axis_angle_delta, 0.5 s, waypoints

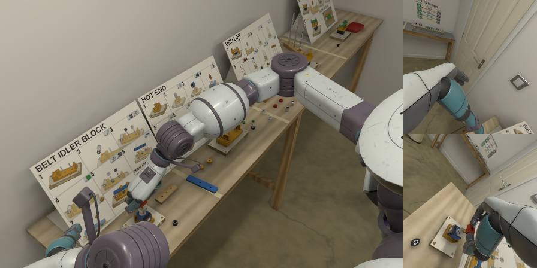R 761 -36 112, 32 -9 -94, 26 97 0, 10, tips 24 35 133, 26 78 135, 9 54 86. L 697 343 425, 66 -44 -61, -42 -89 19, 119, tips 21 14 152, 30 -130 154, 6 -130 154. Base. Camera 294 543 1017, 31 -69 -65, -91 -41 0

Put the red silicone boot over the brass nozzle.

right position: 0.0 0.0 -1.0; rotation: 0.33 -0.75 -0.57 0.9; gripper: 0.8; thumb: 0.0 0.1 -0.1; index: 0.0 -0.2 -0.1; middle: 0.0 0.0 0.1
left position: 0.0 0.1 -0.1; rotation: 0.72 -0.27 0.64 0.3
base: 0.0 -0.1 0.0
